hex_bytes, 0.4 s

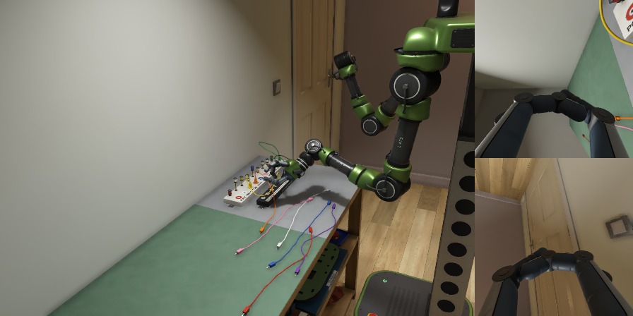R 531 411 2024, -16 53 83, -99 -9 -13, 0, tips 0 -17 145, 12 -21 97, -12 20 147. L 78 650 1362, -94 -4 -33, 1 99 -14, 0, tips 0 18 146, 12 21 97, -12 -20 146. Base. Camera 1624, -3 39 92, 100 7 0

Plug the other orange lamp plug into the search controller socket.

800800800800800800FFF8008008008008008008008008006E393187E7EE5F850EFFF800800800800800800800800800800800800
